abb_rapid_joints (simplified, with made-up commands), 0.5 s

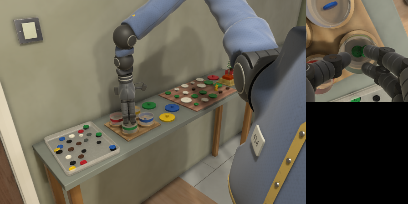R joints -5 121 -12 130 -57 12 36, 468 -571 73, 0 0 -100, -10 99 0, 16, tips 0 -20 176, 15 19 178, -15 18 178. Torso joints 553. Base. Camera 387 376 612, -2 -90 -44, -100 4 -3
MoveAbsJ [-5.3,120.7,-12.4,130.1,-57.2,11.9,36.0], v10, fine, tool0;
g_MoveTo 16.3;
Set_thumb [0.0,-20.4,176.4];
Set_index [15.2,18.6,177.8];
Set_middle [-15.2,18.3,178.2];
Set_torso [552.7];
Set_base [0.0,0.0,0.0];

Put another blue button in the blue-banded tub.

MoveAbsJ [-16.1,122.9,-0.7,124.6,-57.0,14.8,42.0], v150, fine, tool0;
g_MoveTo 16.7;
Set_thumb [0.0,-20.1,176.4];
Set_index [15.2,18.8,177.7];
Set_middle [-15.2,18.6,178.3];
Set_base [0.1,0.0,0.0];
